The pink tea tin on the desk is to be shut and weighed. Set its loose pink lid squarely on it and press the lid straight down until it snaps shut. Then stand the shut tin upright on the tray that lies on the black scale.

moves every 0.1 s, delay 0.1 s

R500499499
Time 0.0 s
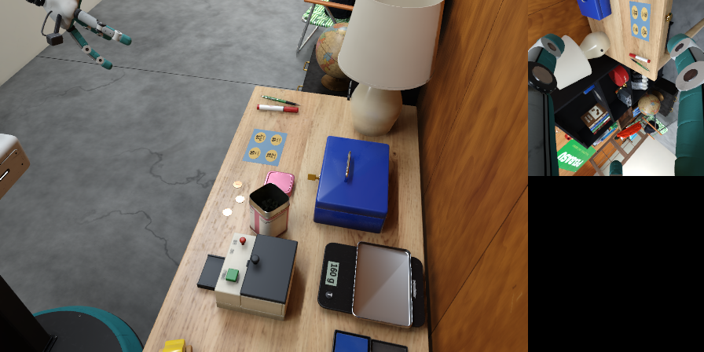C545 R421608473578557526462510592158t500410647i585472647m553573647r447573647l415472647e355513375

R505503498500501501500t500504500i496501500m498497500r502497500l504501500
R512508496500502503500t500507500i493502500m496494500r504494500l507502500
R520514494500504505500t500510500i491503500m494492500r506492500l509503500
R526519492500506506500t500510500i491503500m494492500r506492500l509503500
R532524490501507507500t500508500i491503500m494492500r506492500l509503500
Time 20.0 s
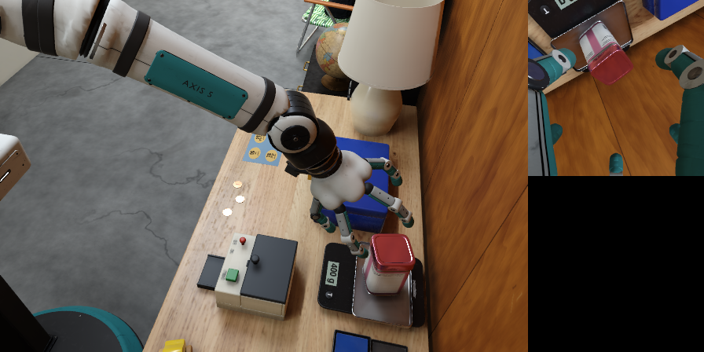C545 R547644371558581503581442498134t500425647i571477647m544561647r456561647l428476647e420545361

hold
hold
hold
hold
hold
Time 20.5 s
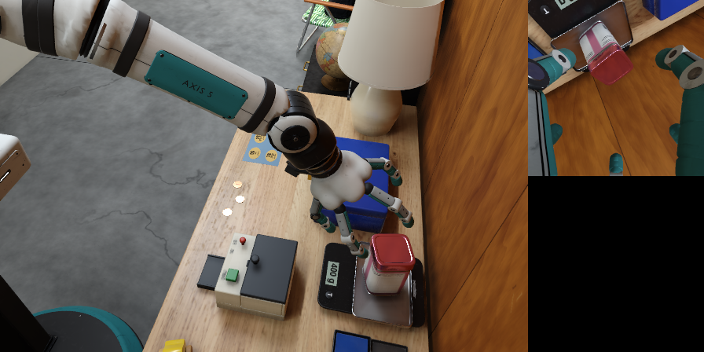C545 R547644371558581503581442498134t500425647i571477647m544561647r456561647l428476647e420545361

done
